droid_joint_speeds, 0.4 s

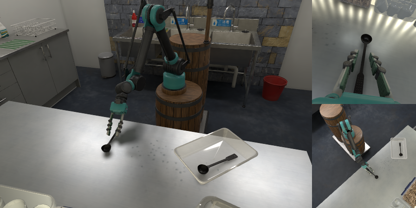R joints 21 30 150 33 42 139, 905 -208 40, 82 7 -56, 9 -100 0, 36. Camera 1651 273 770, -80 -26 -55, -29 96 -3

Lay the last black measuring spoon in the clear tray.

[-0.01, 0.09, 0.06, -0.01, -0.01, 0.01, 0.69]
